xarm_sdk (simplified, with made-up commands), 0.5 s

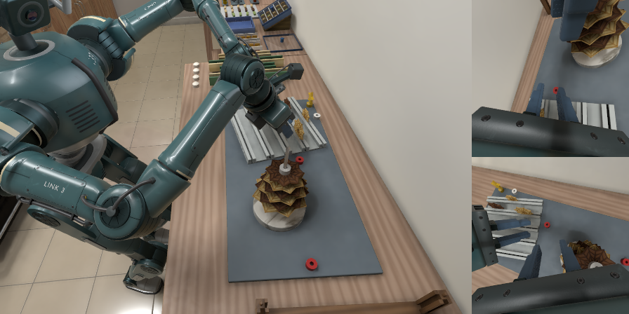R 597 -17 223, 39 35 -85, 67 -75 0, 35. L 607 74 165, 63 -40 -67, -77 -21 -60, 25. Base. Camera 568 -501 635, -12 67 -73, 99 13 -4
right.set_servo_cartesian([597.4, -16.9, 223.0, 179.8, -31.7, 41.8])
right.set_gripper_position(268)
left.set_servo_cartesian([606.6, 73.6, 164.8, -138.1, -26.2, -96.0])
left.set_gripper_position(190)
base.move(0.0, 0.0, 0.0)

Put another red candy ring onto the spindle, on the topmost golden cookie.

right.set_servo_cartesian([631.2, 36.4, 121.9, 179.5, -29.5, 40.9])
left.set_servo_cartesian([634.6, 139.4, 154.3, -162.4, -28.5, -79.8])
base.move(0.0, 0.1, 0.0)
